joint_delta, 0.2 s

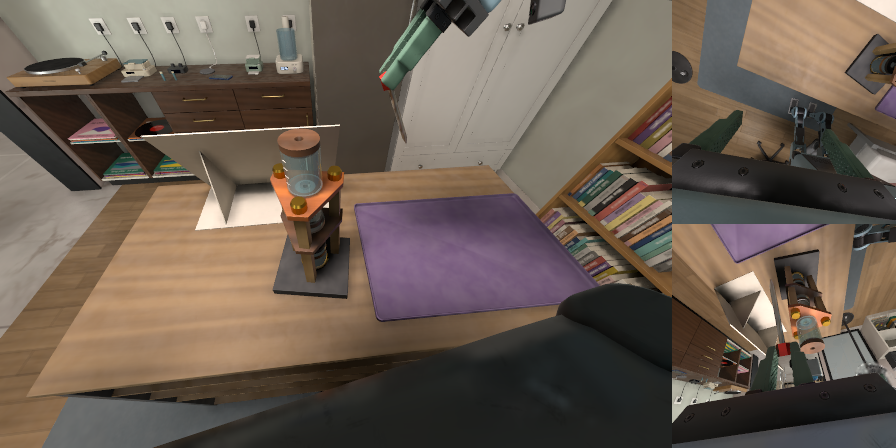R joints 149 50 -88 97 -57 80 -21, 507 -179 408, 20 50 -84, -96 29 -6, 18. L joints 157 64 -83 121 -51 115 -113, 330 300 383, 0 0 -100, 0 -100 0, 110. Torso joints 385. Base. Camera 197 -20 503, 62 -17 -76, -26 -97 0

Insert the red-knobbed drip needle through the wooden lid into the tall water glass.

R488487538519519414549482 L499500500500500499500500 B500500500
